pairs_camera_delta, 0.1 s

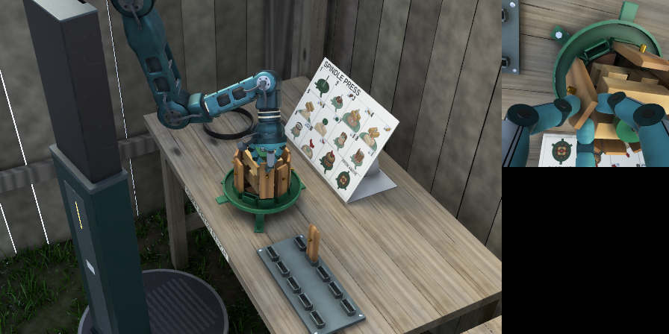R 46 -11 1755, -2 68 73, -12 -73 67, 17, tips 0 -15 153, 16 9 154, -15 9 154. Base. Camera 1302, 1 -78 -63

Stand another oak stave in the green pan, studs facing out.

position x=+1 y=-1 z=+2 rotation rx=+1.0 ry=+0.0 rz=+0.0 grip=-15 thumb thumb_x=+0 thumb_y=+14 thumb_z=-7 index index_x=-8 index_y=-5 index_z=-4 middle middle_x=+8 middle_y=-5 middle_z=-4 | base forward=+0 left=+0 turn_left=+0.0
